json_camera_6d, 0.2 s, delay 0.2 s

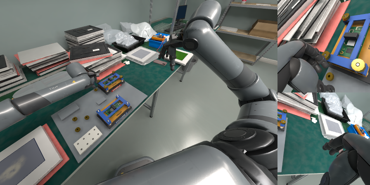R 147 -161 487, 0 66 75, -29 -72 63, 96, tips 17 -13 122, 29 106 123, 6 107 125, -18 107 121. L -324 -58 680, -1 66 75, 24 73 -64, 38, tips 17 -19 123, 26 -74 125, 6 -74 125, -13 -40 67. Base. Camera 595, 0 -66 -75
{"right": {"position": [0.147, -0.161, 0.487], "rotation": [-0.957, 0.219, -0.190, -0.290, -0.722, 0.629], "gripper": 0.096, "thumb": [0.017, -0.013, 0.122], "index": [0.029, 0.106, 0.123], "middle": [0.006, 0.107, 0.125], "ring": [-0.018, 0.107, 0.121]}, "left": {"position": [-0.324, -0.058, 0.680], "rotation": [0.970, -0.175, 0.169, 0.243, 0.731, -0.638], "gripper": 0.038, "thumb": [0.017, -0.019, 0.123], "index": [0.026, -0.074, 0.125], "middle": [0.006, -0.074, 0.125], "ring": [-0.013, -0.040, 0.067]}, "base": [0.000, 0.000, 0.000]}

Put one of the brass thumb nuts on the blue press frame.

{"right": {"position": [0.147, -0.161, 0.487], "rotation": [-0.957, 0.219, -0.191, -0.290, -0.721, 0.629], "gripper": 0.096, "thumb": [0.017, -0.013, 0.122], "index": [0.029, 0.106, 0.124], "middle": [0.006, 0.107, 0.125], "ring": [-0.018, 0.107, 0.121]}, "left": {"position": [-0.364, -0.053, 0.751], "rotation": [0.855, -0.380, 0.353, 0.518, 0.645, -0.562], "gripper": 0.039, "thumb": [0.017, -0.019, 0.123], "index": [0.026, -0.074, 0.125], "middle": [0.006, -0.074, 0.125], "ring": [-0.013, -0.040, 0.067]}, "base": [0.000, 0.000, 0.000]}
